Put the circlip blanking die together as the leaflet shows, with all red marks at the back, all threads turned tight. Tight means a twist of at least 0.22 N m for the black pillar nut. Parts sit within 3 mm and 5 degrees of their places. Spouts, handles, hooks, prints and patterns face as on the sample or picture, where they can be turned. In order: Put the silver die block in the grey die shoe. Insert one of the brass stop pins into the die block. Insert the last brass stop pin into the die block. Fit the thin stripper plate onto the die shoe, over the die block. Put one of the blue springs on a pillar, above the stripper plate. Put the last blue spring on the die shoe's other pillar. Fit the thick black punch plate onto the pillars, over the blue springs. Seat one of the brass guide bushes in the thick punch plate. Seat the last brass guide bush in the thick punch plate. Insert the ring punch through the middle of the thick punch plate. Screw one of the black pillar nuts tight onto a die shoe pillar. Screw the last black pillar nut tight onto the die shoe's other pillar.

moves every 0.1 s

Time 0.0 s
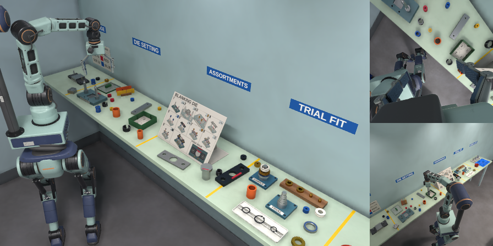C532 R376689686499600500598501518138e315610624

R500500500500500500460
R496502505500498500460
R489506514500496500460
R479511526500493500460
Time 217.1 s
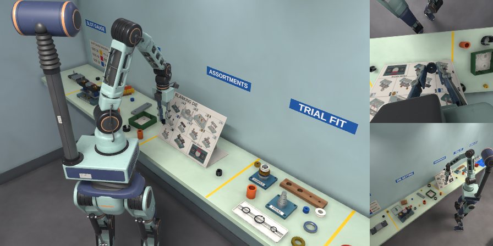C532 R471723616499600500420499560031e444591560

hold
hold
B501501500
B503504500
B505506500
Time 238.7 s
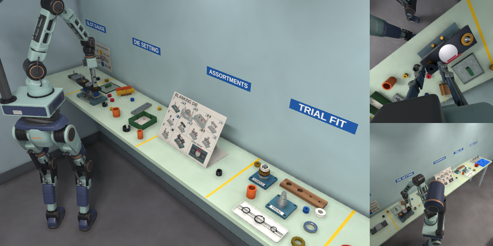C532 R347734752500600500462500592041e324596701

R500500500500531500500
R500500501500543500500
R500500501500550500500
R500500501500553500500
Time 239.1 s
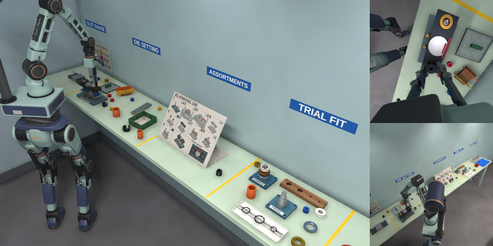C532 R347734752500600500527500596032e321596704

R500500501500554500500
R501500502500554500500
R501500501500554500500
R502500501500554500500
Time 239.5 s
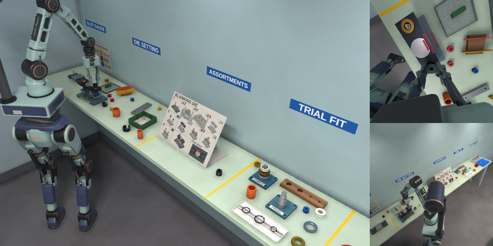C532 R347734752500600500589500546031e317595707

R502500501500555500500
R502500501500553500500
R502500500500554500500
R502500500500555500500
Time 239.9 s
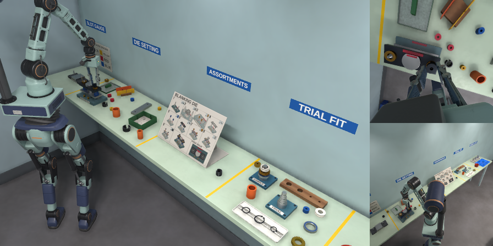C532 R347734752500600500598500478031e313595710

R502500500500555501500
R502500499500554501500
R502500499500553500500
R502500499500555500500
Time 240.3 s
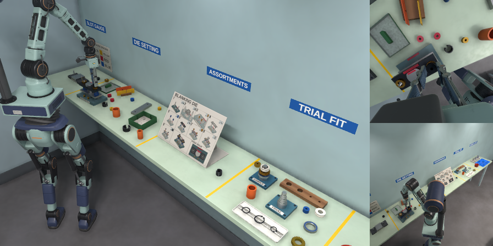C532 R348734752500600499543500410031e309596713

R502500499500555500500
R501500498500555500500
R501500498500554500500
R501500498500554500500
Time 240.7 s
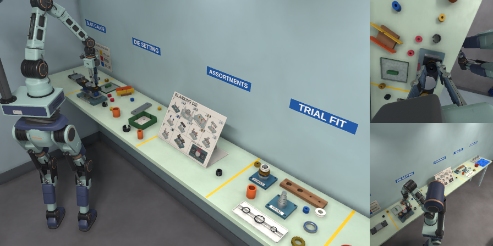C532 R348734752500600500473500404031e304597717

R500500498500554500500
R500500498500554500500
R500500499500554500500
R499500499499554500500
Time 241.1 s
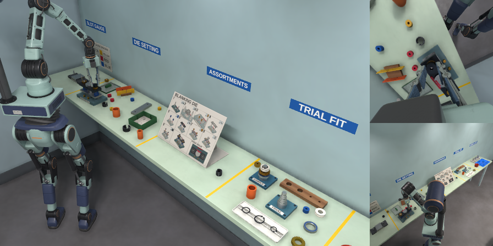C532 R348734751500600500407500463031e299598720

R499500499499554500500
R499500499499554500500
R499500500499552501500
R499500500499544501500
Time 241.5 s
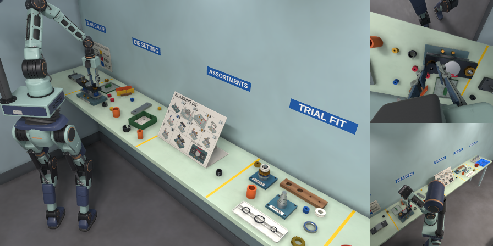C532 R348734751500600500405500531031e292601725

R499500500500533501500
R499500500500518500500
R500500500500506500500
hold
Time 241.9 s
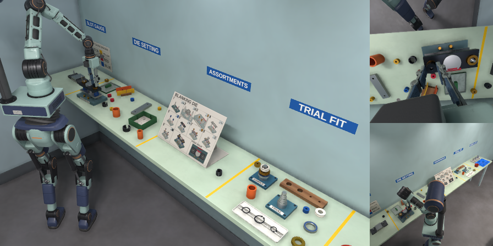C532 R347734751500600500419500559031e289602728

hold
R500500499500485500510
R500500499500469500509
R501500499500456500500
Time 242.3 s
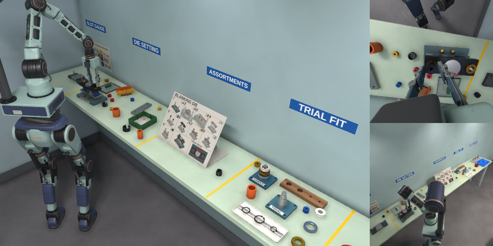C532 R347734751500600500408500540041e291601726

R501500500500449500500
R501500500500447500500
R501500500500446500500
R501500500500446500500
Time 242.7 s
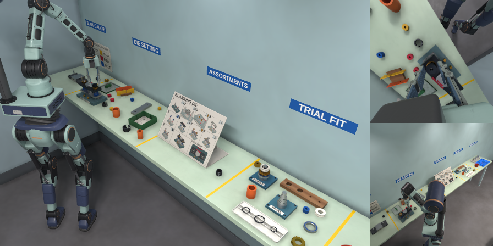C532 R348734751500600499411500454040e298598722

R501499501501444500500
R501499501501445500500
R501500501500446500500
R501500501500445500500
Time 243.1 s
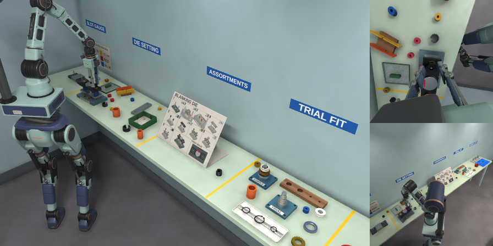C532 R348734752500600500474500404040e303597717

R501500501500444500500
R500500501500446500500
R500500501500446500500
R500500501500446500500
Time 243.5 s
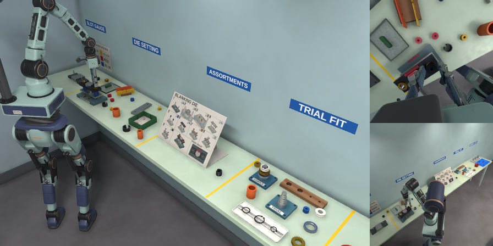C532 R348734752500600500552500415040e309596714

R500500501500446500500
R499500501500445500500
R499500500500445500500
R499500500500445500500
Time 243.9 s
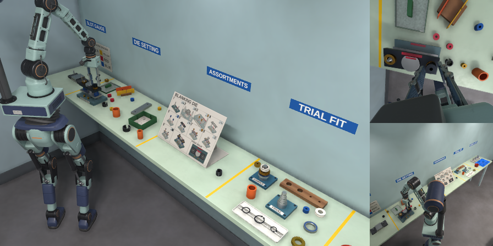C532 R348734752500600500598500481040e313596710

R499500500500446500500
R499500500500445500500
R499500500500445500500
R499500500500446500500
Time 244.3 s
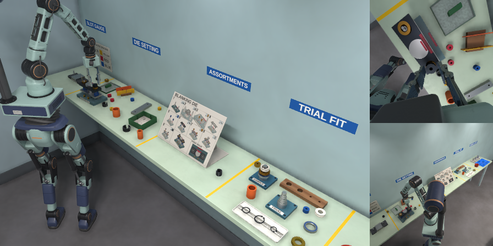C532 R347734752500600500587500550040e317595707

R499500500500445500500
R499500499500444500500
R499500499500446500500
R499500499501445500500
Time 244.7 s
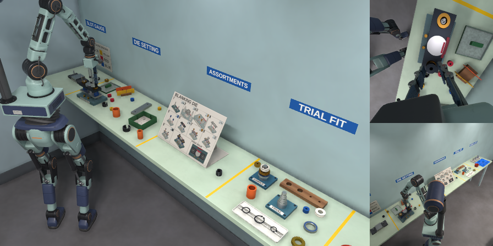C532 R347734752500600500512501599040e321596704

R499500499501445500500
R500500498500445500500
R500500499500446500500
R501500499500456500500
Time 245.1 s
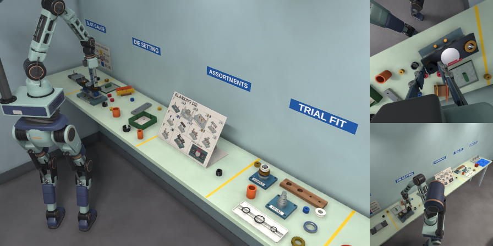C532 R347734752500600500444500583040e326596700

R501500499500468499500
R500500500500482500500
hold
hold
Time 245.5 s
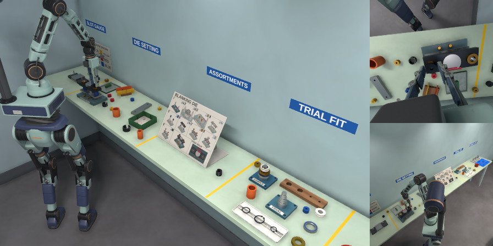C532 R347734751499600500421500562040e328597699

hold
R500500500500515500460
R500501501500531500500
R500500501500543500500
